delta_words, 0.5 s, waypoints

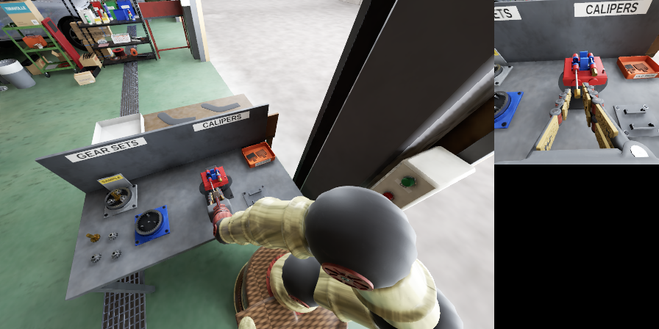R -152 716 380, -31 56 77, 92 0 38, 26. Camera 931, 0 79 62, 100 0 0

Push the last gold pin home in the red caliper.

R down 4 tipaway 0 close 26
